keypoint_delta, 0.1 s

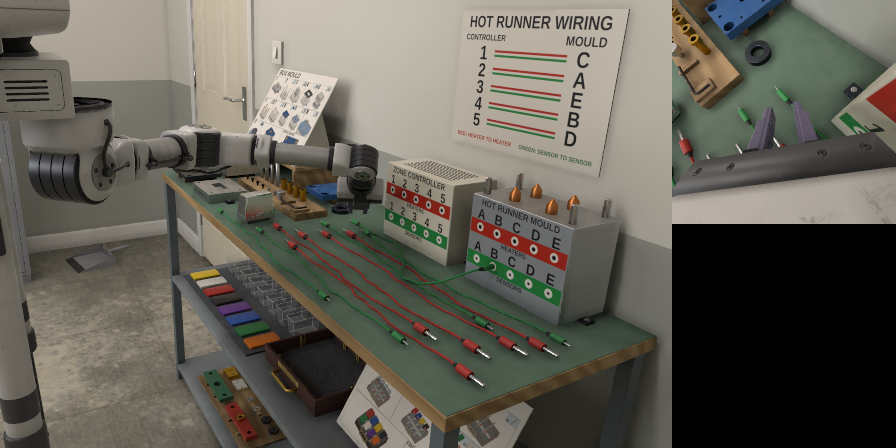R 70 443 1433, 0 70 71, 100 1 -1, 27. Base. Camera 505, 1 32 95, 100 -3 0

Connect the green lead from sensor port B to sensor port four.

R504514517492500497492500502 B500500500
